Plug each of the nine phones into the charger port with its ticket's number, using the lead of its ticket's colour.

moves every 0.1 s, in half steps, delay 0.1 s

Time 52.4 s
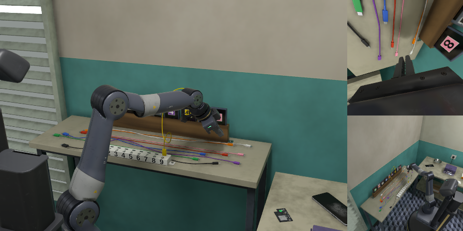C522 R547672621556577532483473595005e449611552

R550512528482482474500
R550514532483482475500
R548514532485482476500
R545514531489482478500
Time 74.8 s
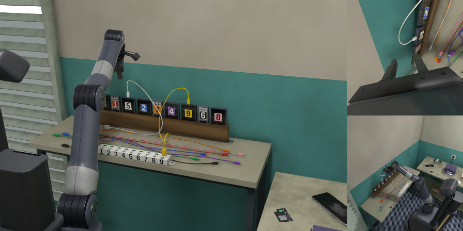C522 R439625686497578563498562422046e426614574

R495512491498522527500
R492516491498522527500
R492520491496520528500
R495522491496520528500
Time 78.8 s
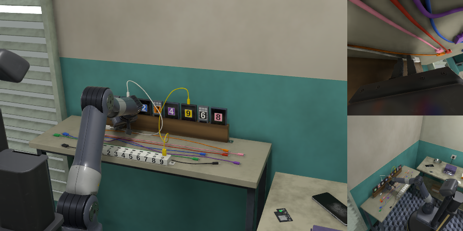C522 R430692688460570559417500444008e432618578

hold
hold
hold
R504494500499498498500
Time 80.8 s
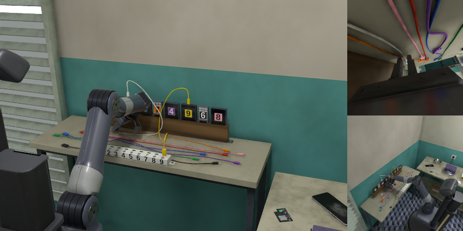C522 R428689681441571539445500417023e436621582

R477460505500506500500
R465462508500508500500
R458472507500510500500
R464482506500508500500
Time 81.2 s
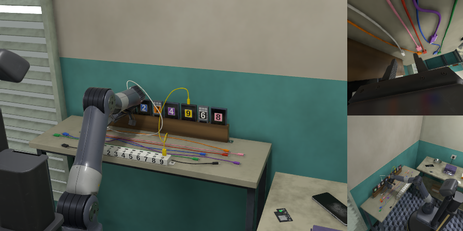C522 R420682683443571542440499420046e431618579

R479488504
R491494501501502502500
hold
hold
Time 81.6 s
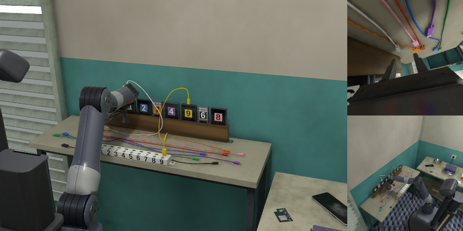C522 R417680683444570544438499421046e430618579

hold
R501498497502500499460
hold
R499498498500500500500
hold
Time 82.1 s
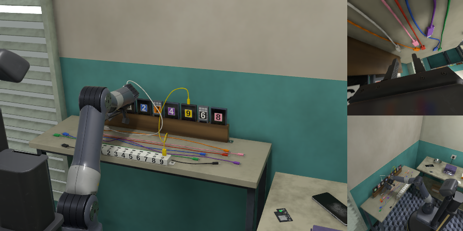C522 R417680683444570544438500421030e430618578

hold
hold
hold
hold
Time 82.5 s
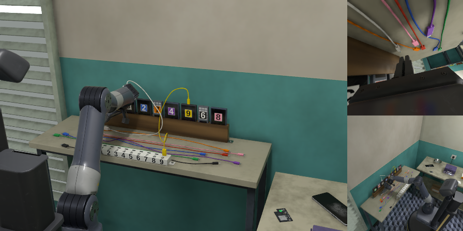C522 R417680683444571544438500421002e430618578

R501502502500502500500
R504508510500506500500
R505516520500512500500
R506524534500518500500
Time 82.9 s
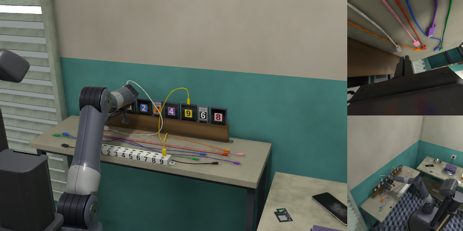C522 R418681684445571545436500423002e430618579

R505526532500520500500
R504522521502514499500
R501516509502508499500
R500510500
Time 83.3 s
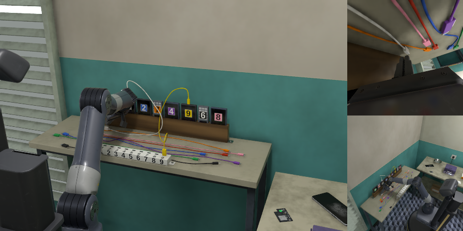C522 R419687691451571552427500432002e429620582

R498502492500500500500
R495498489
R492498486
R492500486
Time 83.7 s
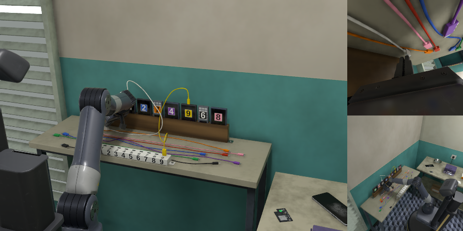C522 R418688690452571552427500432002e429620582

R493504488
R493508488
R493512488
R494514490
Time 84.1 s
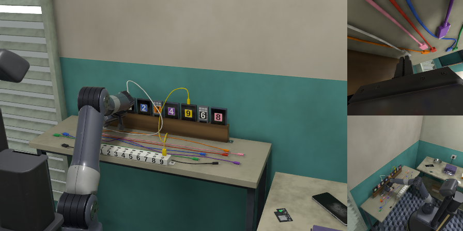C522 R416688688452570552427500432003e428618579

R497518495
R499516498
R501510497
R501510497
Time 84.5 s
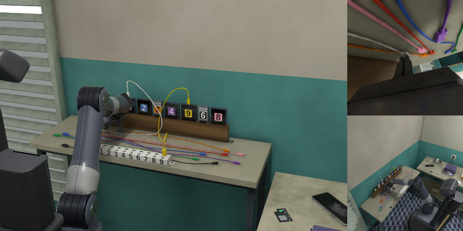C522 R416690687452570552427500432002e428618579

R499510498499500498514
hold
hold
hold
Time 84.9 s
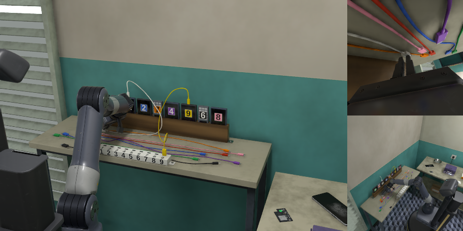C522 R416690687452570553426501432016e428618579

R498512497
R496510493
hold
R499510498
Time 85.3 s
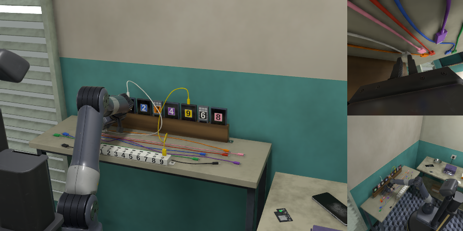C522 R416690687452570553426501432016e428618579

R502510503
R503510505
hold
R500510500
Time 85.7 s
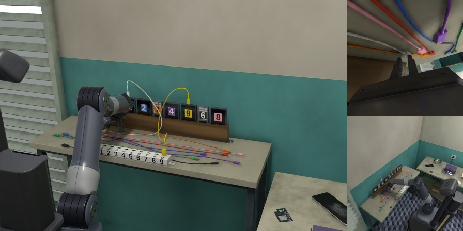C522 R416690687452570552427500432017e428618580

R498510497499500498483
hold
hold
hold
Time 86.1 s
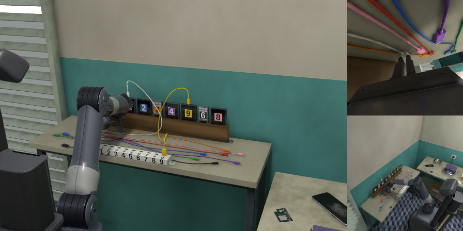C522 R415690687452570552427500432000e428618579

hold
hold
hold
R500500500500500500500
hold
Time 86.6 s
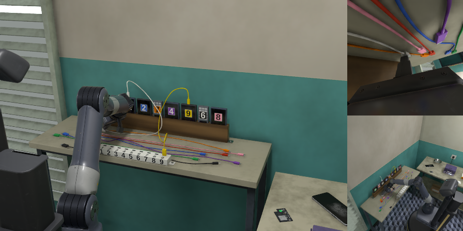C522 R416690687452570553427501432000e428618579

hold
hold
R501500497
R501498497500500500500
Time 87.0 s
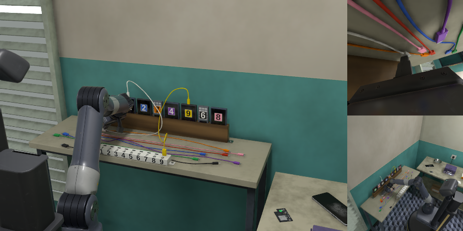C522 R416690687452570553426501432000e428618579

hold
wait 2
R501498497
hold
hold
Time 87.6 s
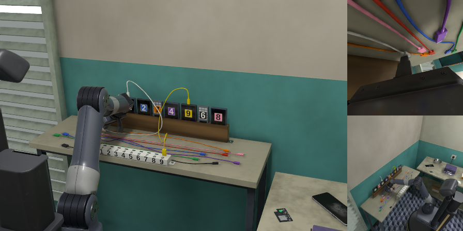C522 R416689687452570553426500432000e428618579

hold
R500500500500500500520
hold
hold
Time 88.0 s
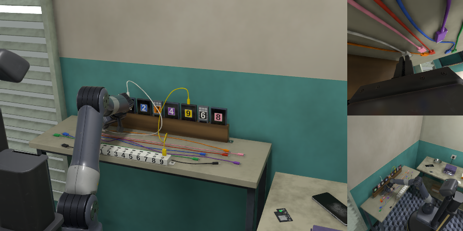C522 R416689687452570553426500432013e428618579

hold
hold
hold
hold
R501496497
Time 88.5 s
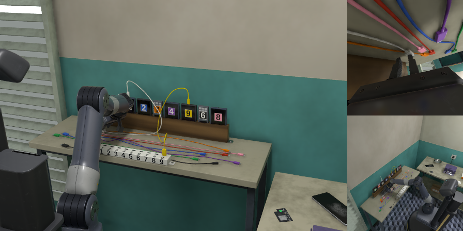C522 R416689687452570553426500432020e428618579

R500490496497500499526
R508474486
R519456477
R523454476
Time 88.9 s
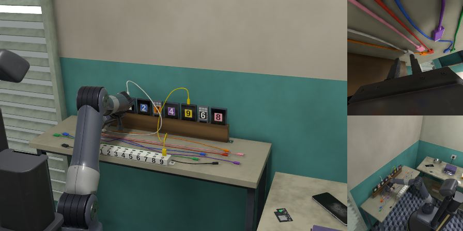C522 R417686685452571552426500432037e428616576

R517470482
R510484489
hold
hold
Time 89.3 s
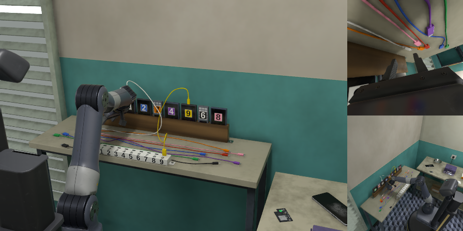C522 R420680682452571552426500432046e428614573

hold
hold
hold
hold
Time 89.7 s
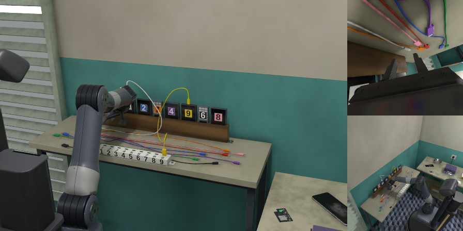C522 R420680682452571552426500432046e428614573

hold
hold
hold
hold
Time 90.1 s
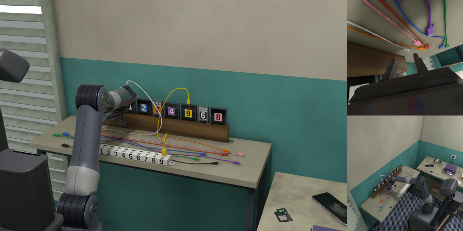C522 R420680682452571552426500432046e428614573

hold
hold
hold
hold
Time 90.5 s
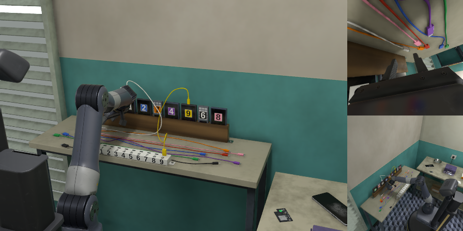C522 R420680682452571552426500432046e428614573

hold
R497502502501496502461
R492506510504490502500
R486514520506484506500
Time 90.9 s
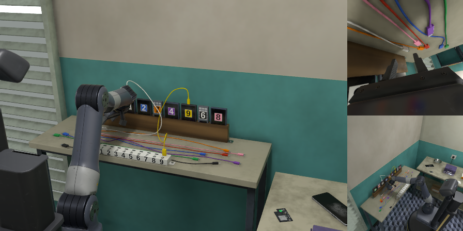C522 R420681682451570551427500431042e429615574

R481520526505478509500
R482520528505476509500
R484518524506478506500
R488516515504486502500
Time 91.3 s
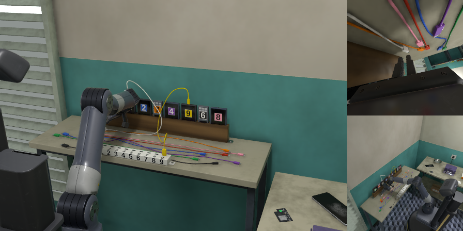C522 R415685689439566545440499420004e432623585

R493514504501494502500
R498508497501498502500
R499502491
R497500488
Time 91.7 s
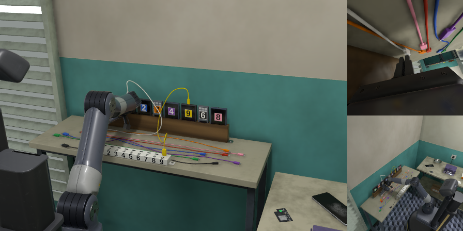C522 R414688690436564542444500417004e432625587

R496500486
R496500486
R496502486
R496506486
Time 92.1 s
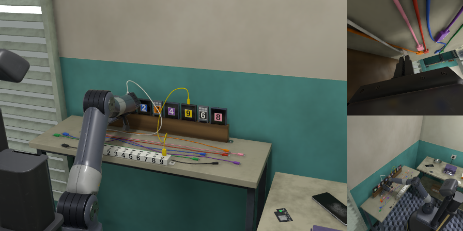C522 R413688688436564543444500417004e431623585

R497508488
R498510489
R498514492499500498497
R500516496
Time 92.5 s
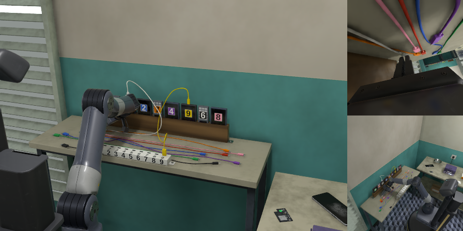C522 R412689685436564543444500417004e431621583

R500518500
R501510497500500500506
R501510497500500500519
hold
